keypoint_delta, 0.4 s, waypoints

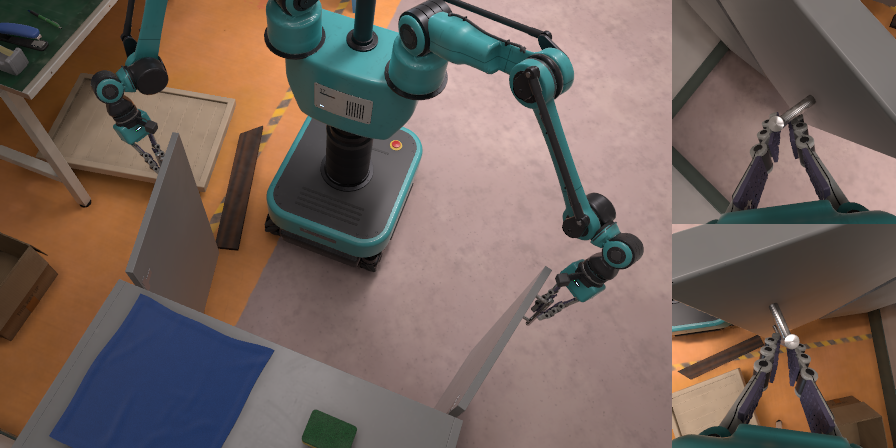R -431 1298 872, 33 90 -28, -67 2 -74, 11. L 550 1301 475, -40 90 -20, -48 -1 88, 11. Camera 1988, 3 88 48, 100 -3 0

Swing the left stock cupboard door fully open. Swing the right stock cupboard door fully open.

R500500501509500508491501489 L499500500494500511508500487
